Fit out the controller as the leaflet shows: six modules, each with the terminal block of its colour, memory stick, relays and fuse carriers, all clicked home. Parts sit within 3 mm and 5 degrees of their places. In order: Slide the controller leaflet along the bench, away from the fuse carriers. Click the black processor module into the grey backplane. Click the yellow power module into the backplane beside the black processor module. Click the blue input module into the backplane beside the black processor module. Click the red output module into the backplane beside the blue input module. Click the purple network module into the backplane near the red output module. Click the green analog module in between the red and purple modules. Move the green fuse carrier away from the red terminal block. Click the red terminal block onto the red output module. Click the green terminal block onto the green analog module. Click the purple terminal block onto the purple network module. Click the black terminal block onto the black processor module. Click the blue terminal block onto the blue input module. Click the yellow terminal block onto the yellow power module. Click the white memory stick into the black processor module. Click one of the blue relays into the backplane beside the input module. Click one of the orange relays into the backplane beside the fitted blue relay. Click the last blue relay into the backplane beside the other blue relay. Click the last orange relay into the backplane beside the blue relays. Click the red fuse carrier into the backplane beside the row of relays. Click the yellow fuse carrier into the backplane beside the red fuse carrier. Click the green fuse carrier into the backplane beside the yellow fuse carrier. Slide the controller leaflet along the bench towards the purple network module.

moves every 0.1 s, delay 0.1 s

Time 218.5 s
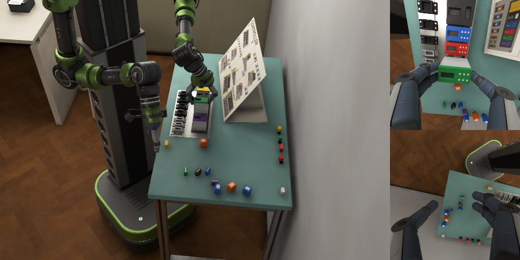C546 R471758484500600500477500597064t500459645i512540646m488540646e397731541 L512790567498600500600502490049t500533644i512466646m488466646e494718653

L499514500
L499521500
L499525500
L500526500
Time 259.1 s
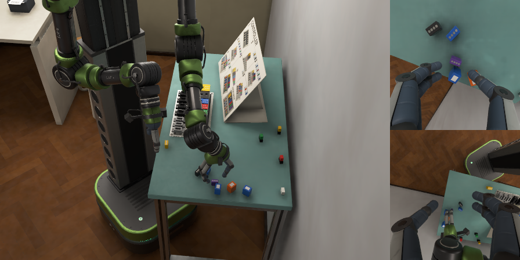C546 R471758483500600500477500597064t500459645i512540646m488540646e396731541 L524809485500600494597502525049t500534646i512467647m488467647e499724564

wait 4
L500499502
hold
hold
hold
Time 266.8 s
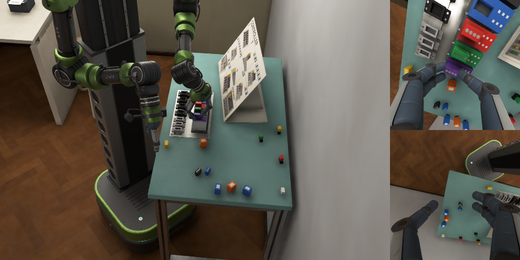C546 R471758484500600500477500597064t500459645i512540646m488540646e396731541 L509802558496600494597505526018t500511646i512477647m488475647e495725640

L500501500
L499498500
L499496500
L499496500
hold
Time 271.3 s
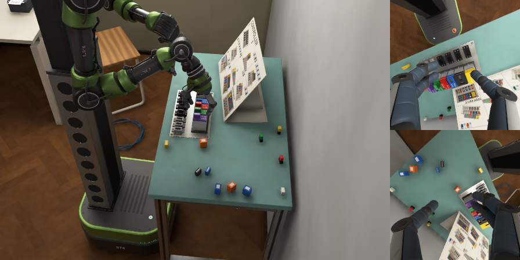C546 R509758524500600500415500553064t500459645i512540646m488540646e415731514 L485776604501600493551505586061t500539646i512461647m488461647e419724655

B489483588
B489484586
B490484583
B490484580
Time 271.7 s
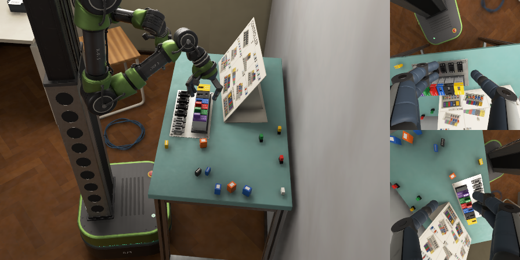C546 R514758542500600500405500531064t500459645i512540646m488540646e425731508 L470776613503600493528505596061t500539646i512461647m488461647e393724647

B491485576
B491486572
B492487566
B492488561
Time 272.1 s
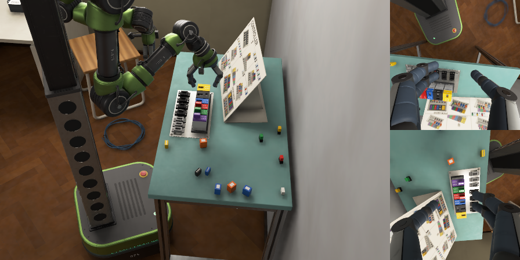C546 R514758558500600500400500510064t500459645i512540646m488540646e435731506 L456776618504600494507505600061t500539646i512461647m488461647e374724634

B493489555
B493491549
B494492542
B495494535
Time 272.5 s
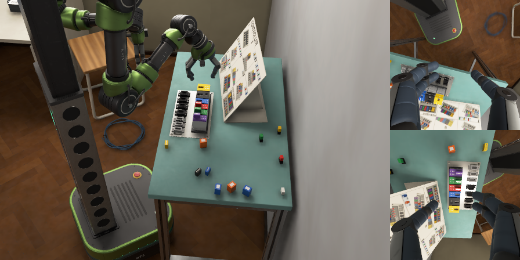C546 R512758569500600500400500495064t500459645i512540646m488540646e442731506 L446776620505600495492505600061t500539646i512461647m488461647e361724622

B497495528
B498496520
B498497512
hold
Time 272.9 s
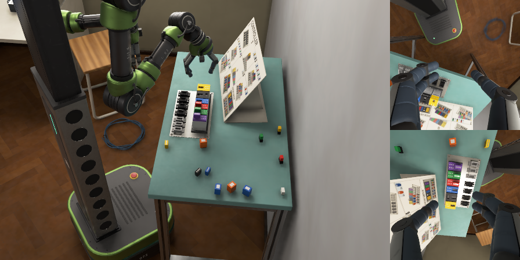C546 R510758574500600500401500487064t500459645i512540646m488540646e446731506 L441776620506600495485505599061t500539646i512461647m488461647e355724615

hold
hold
hold
Rt500501500i500499500m500499500
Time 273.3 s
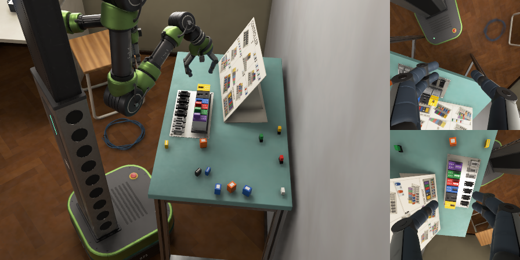C546 R510758574500600500401500487064t500459645i512540646m488540646e446731506 L440776620506600495485505599061t500539646i512461647m488461647e355724614

R501500498500501500500t500505500i500495500m500495500
R504500496500503500500
R510504491500510500500t500505500i500495500m500495500
R518509485500517500500t500504500i500495500m500495500
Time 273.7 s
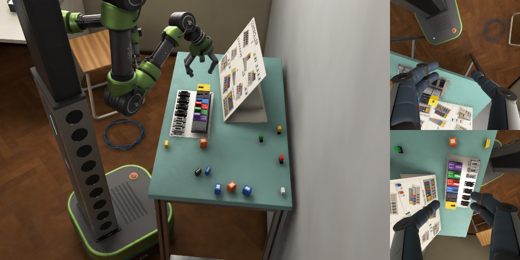C546 R511758573500600500401500489056t500463645i512536646m488536646e446731506 L440776620506600495485505599061t500539646i512461647m488461647e355724614

R527519475499528500500t500504500i500497500m500497500
R533526466499536500500t500513498i500490499m500490499
R533532459498542500500t500504500i500497500m500497500
R529535455498544500500t500498501i500501501m500501501
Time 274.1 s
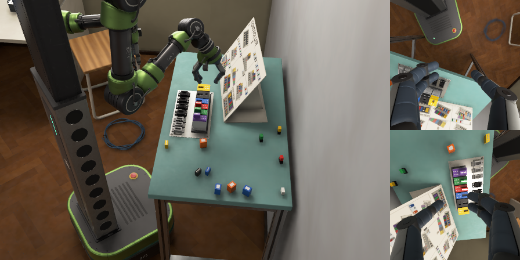C546 R520764565499600500402499520041t500472644i512529646m488529646e446732508 L440776620506600495485505599061t500539646i512461647m488461647e355724614

R522537451498545501500t500494501m500503501
R515537448498546501500
R507538445499546501500i500501500m500501500
R500538443498546500500
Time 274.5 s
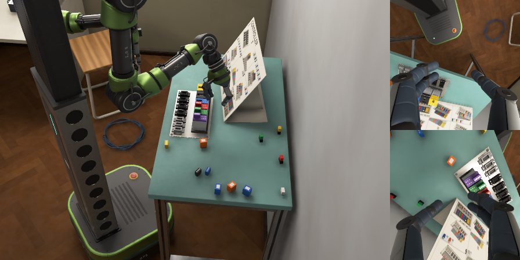C546 R527776550497600499424498565047t500467645i512532647m488531647e446732511 L441776620506600495485505599061t500539646i512461647m488461647e355724614

R493539440498546501500
R487539438498545501500
R479540437499545501500
R473540436499544501500
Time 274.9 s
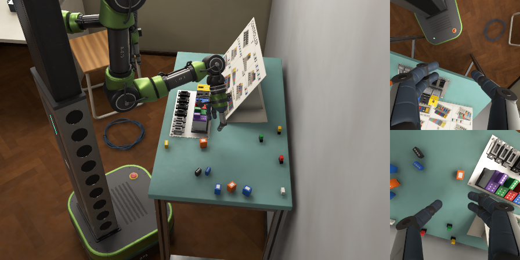C546 R525789530496600501466498594048t500467645i512532647m488532647e443732512 L441776620506600495485505599061t500539646i512461647m488461647e355724614

R468539436499542501500
R464537438499540501500
R464534444500535501500
R467529453500529501500
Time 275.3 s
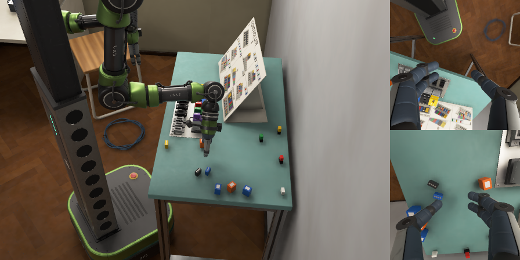C546 R515802510495600503513498599048t500467645i512532647m488532647e436731514 L440776620506600495485505599061t500539646i512461647m488461647e355724614

R476521467500520501500
R485514481499511500500
R493507491499505500500
hold
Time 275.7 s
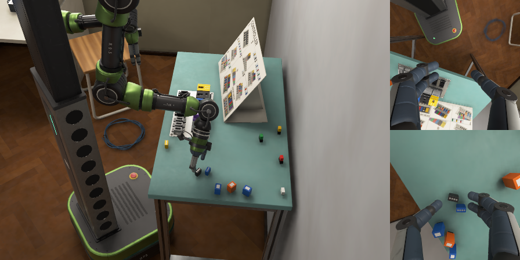C546 R507809499495600504535498593048t500467645i512532647m488532647e433730518 L440776620506600495485505599061t500539646i512461647m488461647e355724614

R499501499
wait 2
R500500499
R500501499t500504500i500495500m500495500
R500506499500501500500t500505500
R501513500t500505500i500494500m500494500
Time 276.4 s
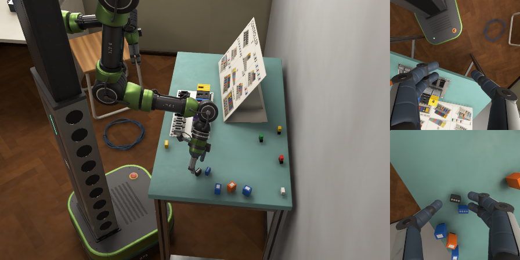C546 R506809499495600504536498593047t500468645i512531647m488531647e433730519 L440776620506600495485505599061t500539646i512461647m488461647e355724614

R501520500t500501500i500499500m500499500
R501523500t500507498i500494498m500494498
R500520500t500502500i500498500m500498500
R500515500t500506499i500495499m500495499
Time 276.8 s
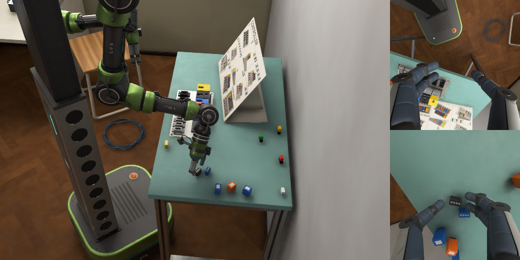C546 R507815499495600504537498593036t500473645i512526646m488526646e435730518 L440776620506600495485505599061t500539646i512461647m488461647e355724614

R499509500t500499501i500501501m500501501
hold
hold
Rm500501500
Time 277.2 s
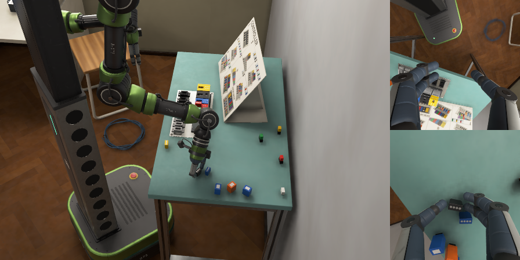C546 R507819499495600504537498593032t500475645i512524647m488524647e436731518 L441776620506600495485505599061t500539646i512461647m488461647e355724614

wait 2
Rt500515500m500489501
Rt500516499m500485497
Rt500517498m500484496
Rt500519494m500482493
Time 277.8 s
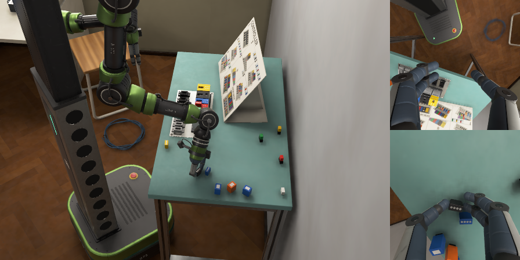C546 R507819499495600504537498593023t500483646i512525647m488520648e436731518 L440776620506600495485505599061t500539646i512461647m488461647e355724614

Rt500520493
Rt500518493m500480493
Rt500516494m500478492
Rm500476492
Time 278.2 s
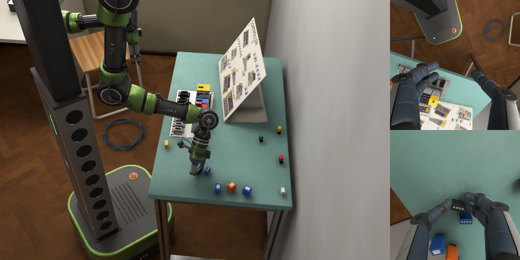C546 R507819499495600504537498593019t500488646i512525647m488523648e436731518 L440776620506600495485505599061t500539646i512461647m488461647e355724614

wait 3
R500500500
hold
R501501500
hold
hold
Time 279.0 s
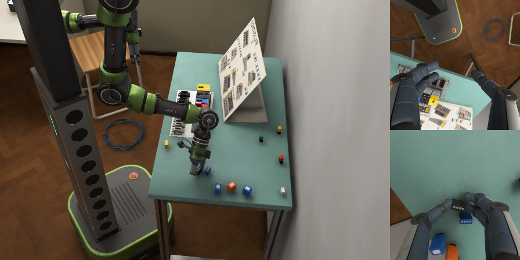C546 R507819499495600504537498593019t500488646i512525647m488523648e436731518 L440776620506600495485505599061t500539646i512461647m488461647e355724614

hold
R500494500
R501487503500499500500
R507475513500494500500
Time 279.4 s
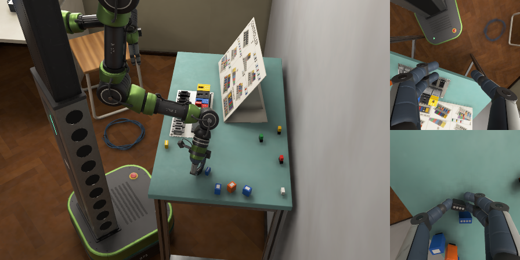C546 R507818499495600504537498593019t500488646i512525647m488523648e436731518 L440776620506600495485505599061t500539646i512461647m488461647e355724614

R515466527500487500500
R525462546500477500500
R531464561501469500500
R534470573502462500500
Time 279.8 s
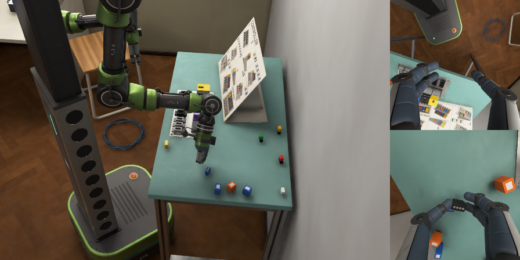C546 R512808508495600502521499598019t500488646i512525647m488523648e436731516 L440776620506600495485505599061t500539646i512461647m488461647e355724614

R533476579502457500500
R530481582502454500500
R526484582502452500500
R519487581502451501500
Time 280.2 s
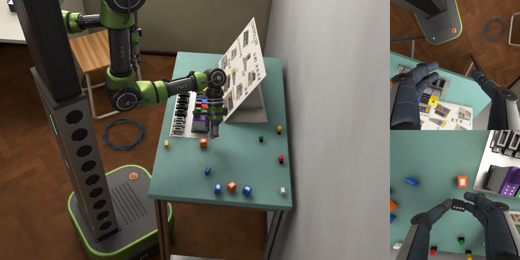C546 R523800533494600501474498597019t500488646i512525647m488524648e444732513 L441776620505600496485505599061t500539646i512461647m488461647e355724614

R513489579502450501500
R505491575502450501500
R499493572502450501500
R491495567502450501500
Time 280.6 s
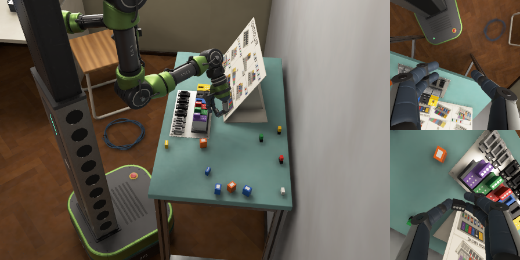C546 R528796559493600498427496568019t500488646i512525647m488524648e453732516 L441776620505600495485505599061t500539646i512461647m488461647e355724614

R485496564502449501500
R476499560502449501500
R471501556502450501500
R469503547502456501500
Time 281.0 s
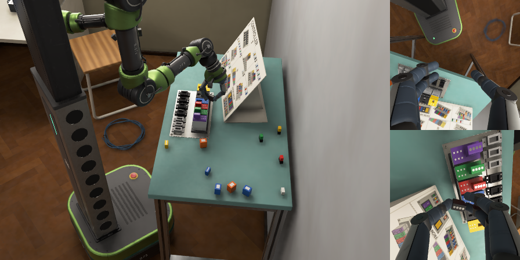C546 R523795580493600494402494518019t500488646i512525647m488524648e455732519 L441776620505600495485505599061t500539646i512461647m488461647e355724614

R470504538502463501500
R478504525501474501500
R486504514501485500500
R493503505501493500500
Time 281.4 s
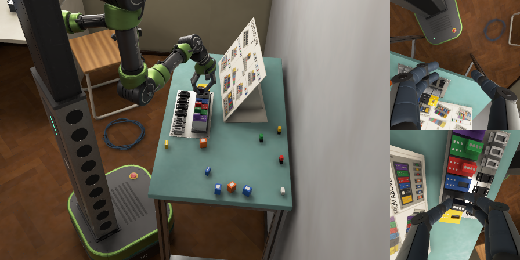C546 R514796592495600493403493478019t500488646i512525647m488524648e455732519 L440776620505600495485505599061t500539646i512461647m488461647e355724614

hold
hold
hold
hold
hold
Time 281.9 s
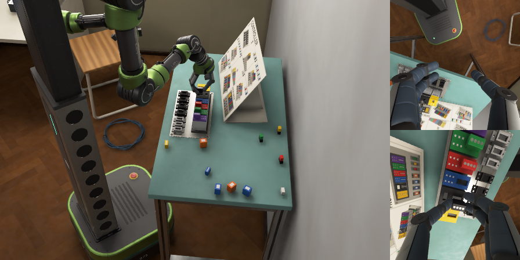C546 R513797593495600493403494475019t500488646i512525647m488524648e455732518 L441776620505600495485505599061t500539646i512461647m488461647e355724614

hold
R499499499
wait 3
R500502499500499501500
R500505499
R500507499
R500507499
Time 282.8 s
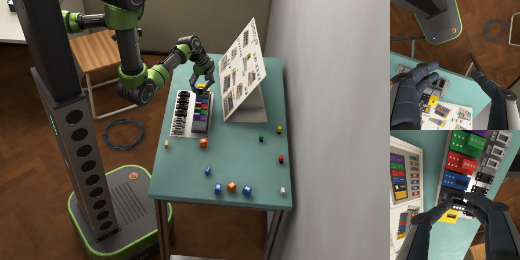C546 R513798593494600493404493474019t500488646i512525647m488524648e455732518 L441776620506600495485505599061t500539646i512461647m488461647e355724614

R500508499501500500500
R500509499
R500510499
R500510499
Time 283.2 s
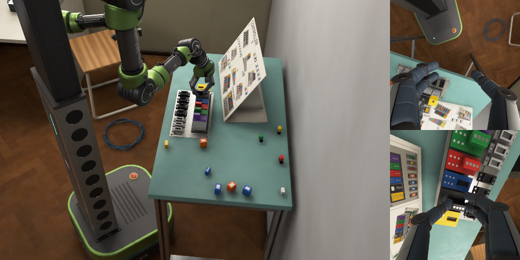C546 R513801593494600494404493474019t500488646i512525647m488524648e455732518 L441776620505600495485505599061t500539646i512461647m488461647e355724614

R500510500
R499512499
hold
hold
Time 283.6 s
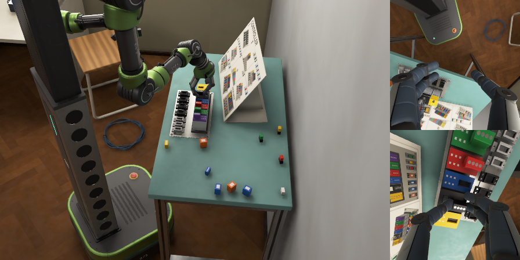C546 R513802593495600494404493474018t500490645i512525647m488525648e455732519 L440776620506600496485505599061t500539646i512461647m488461647e355723614

R498506499
R498502499
R498499499
R499497499
R499497499
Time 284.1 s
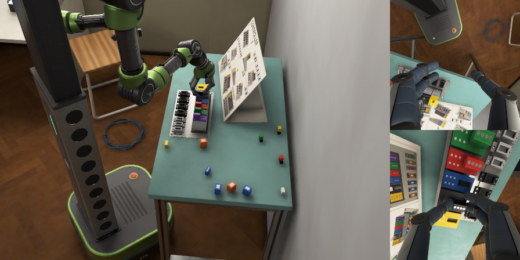C546 R513802593494600494404493474019t500489646i512525647m488524648e455732519 L440776620506600495485505599061t500539646i512461647m488461647e355724614

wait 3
R499499499t500507497m500487497
R499500500t500501500m500501500
Rt500499500i500502500m500501500
R499499499t500497500i500503500m500503500
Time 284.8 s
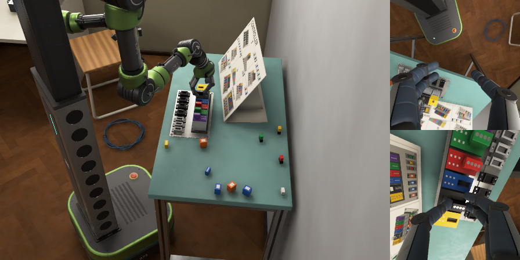C546 R513801593494600494404493474021t500488647i512525647m488525649e455732519 L441776620505600495485505599061t500539646i512461647m488461647e355724614

R499495499t500496499i500505500m500503499
R499490498500501500500t500488499i500508500m500506499
R500484494500505500500t500480499i500513500m500510498
R501481486500511500500t500484500i500509500m500506499
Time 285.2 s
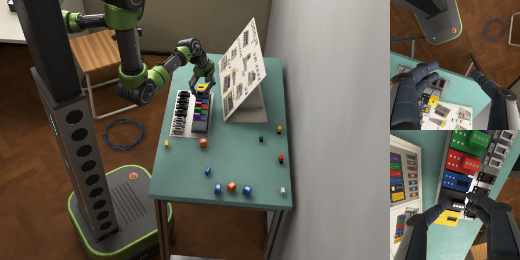C546 R513800593494600494404493475035t500479646i512532647m488530648e455732518 L441776620505600495485505599061t500539646i512461647m488461647e355724614

R502482472501521500500i500503500m500501499
R502485458501531500500t500498500i500497500
R503489448501539499500i500494500
R503493443501544499500
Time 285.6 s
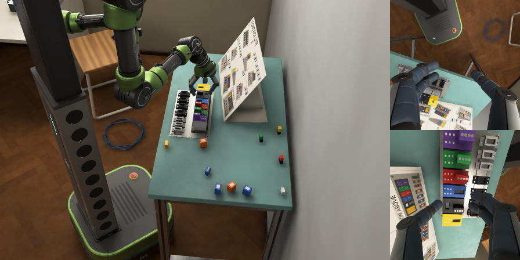C546 R514794584493600497400493499051t500467646i512536647m488533647e452732515 L441776620505600495485505599061t500539646i512461647m488461647e355724614

R503496442501545498500m500499500
R503498442501546498500
R503499442500546498500
R504500442500546498500
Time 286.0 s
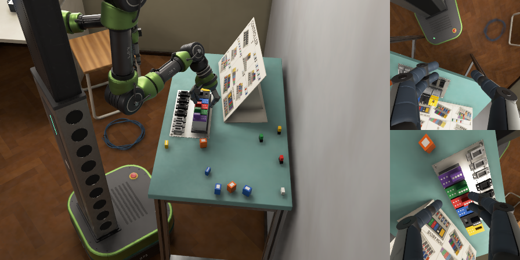C546 R515793565494600502412494547049t500467646i512532647m488533647e446732508 L440776620506600495485505599061t500539646i512461647m488461647e355724614

R504502442500546498500
R503503442499546498500
R503505442499546498500
R503506442499546498500
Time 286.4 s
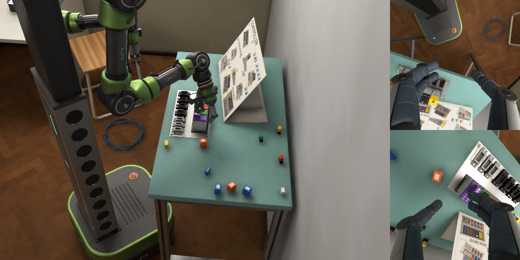C546 R516793546498600505447495585048t500467646i512532647m488532647e440731506 L440776620506600495485505599061t500539646i512461647m488461647e355724614

R503507442499546498500
R503508442498546499500
R503510442498546499500
R504512442498546499500
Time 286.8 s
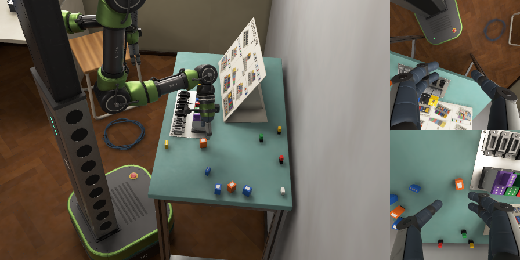C546 R517795527502600505496496600048t500467646i512532647m488532647e436730509 L440776620506600495485505599061t500539646i512461647m488461647e355724614

R504515442497546499500
R504518443497545499500
R503523448497541499500
R503527455498536499500
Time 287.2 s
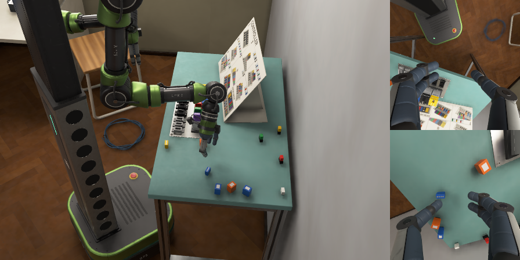C546 R518800509505600501546497589048t500467646i512532647m488532647e438731515 L440776620506600495485505599061t500539646i512461647m488461647e355724614

R502525468498525499500
R501519481499515500500
R500511492499506500500
R500506497
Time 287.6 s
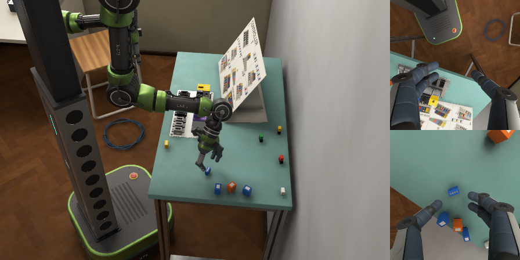C546 R519808498505600498569498573048t500467646i512532647m488532647e444732518 L441776620505600495485505599061t500539646i512461647m488461647e355724614

hold
hold
hold
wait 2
R499506500t500505500i500494500m500495500
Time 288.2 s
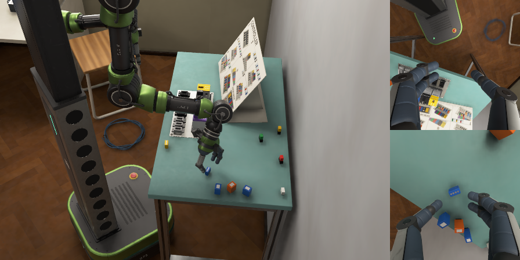C546 R519809498505600497569498572048t500467646i512532647m488532647e445732518 L441776620505600495485505599061t500539646i512461647m488461647e355724614

R499513500
R499520500500501500500t500505500i500494500m500495500
R500523500t500504499i500497499m500497499
R499521500t500511497i500492498m500492498
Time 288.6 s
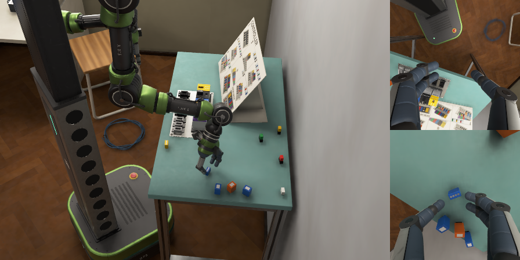C546 R519813498505600497569498572038t500472646i512526647m488527647e446732518 L440776620506600495485505599061t500539646i512461647m488461647e355724614

R500516500t500503499i500497499m500497499
Rt500507498i500494499m500494499
Rt500496502i500503501m500502501
R499501500
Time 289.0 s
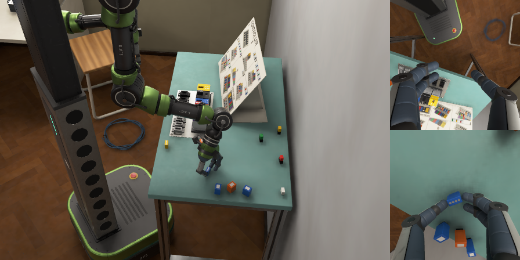C546 R519819498505600497570498572025t500479644i512521646m488522645e448732517 L441776620505600495485505599061t500539646i512461647m488461647e355724614

hold
hold
Rt500499500
Rt500516499i500488500m500515501
Rt500517498i500485497
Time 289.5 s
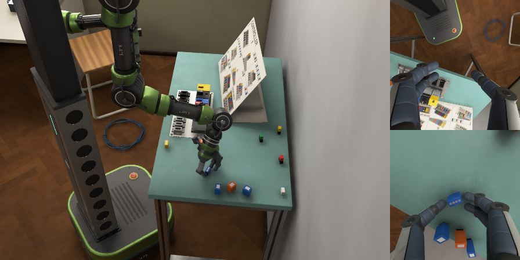C546 R519819498505600497570498572033t500475646i512524647m488525646e448732517 L441776620505600495485505599061t500539646i512461647m488461647e355724614

Rt500518497i500484496m500513500
Rt500519494i500482493
Rt500520493
Ri500480493
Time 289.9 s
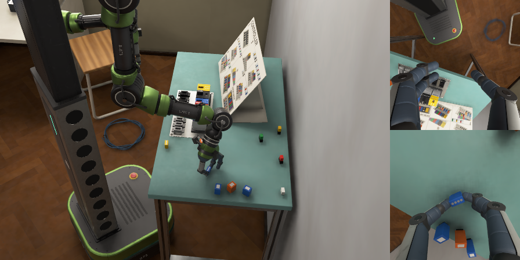C546 R519819498505600497570498572028t500486646i512522647m488540647e448732517 L441776620505600495485505599061t500539646i512461647m488461647e355724614

Rt500516494i500478492
Rt500514495i500476492
hold
hold
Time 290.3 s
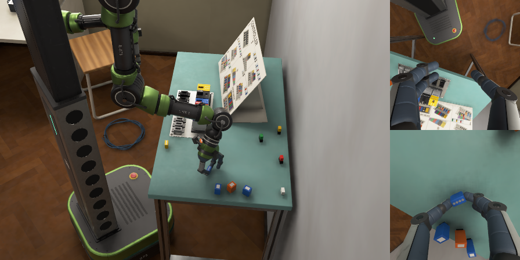C546 R519819498505600497570498572027t500488646i512523648m488540647e448732517 L440776620506600495485505599061t500539646i512461647m488461647e355724614

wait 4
R500495501
R500487503500498500500
R499474513500491500500
R497463526500483500500
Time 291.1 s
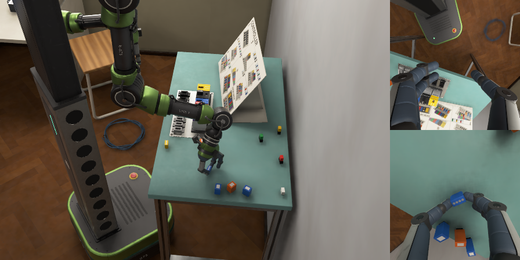C546 R519817499505600497570498572027t500488646i512523648m488540647e447732517 L441776620505600495485505599061t500539646i512461647m488461647e355724614

R495456544500472500500
R493455558501463500500
R493459567501457500500
R493464571501454500500
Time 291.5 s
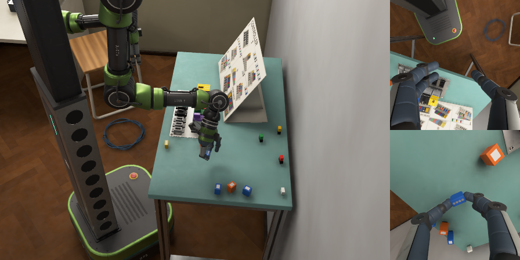C546 R518807508506600498554499584027t500488646i512523648m488541647e440731515 L441776620505600495485505599061t500539646i512461647m488461647e355724614

R493469573501453501500
R493473573502453501500
R493476573502453501500
R493480573502453501500
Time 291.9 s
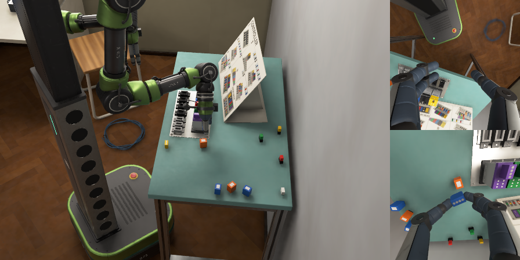C546 R516794534505600501499499600027t500488646i512523648m488541647e438731508 L440776620505600495485505599061t500539646i512461647m488461647e355724614

R493484574501453501500
R492488574501453501500
R493494575502453501500
R493501573502454501500
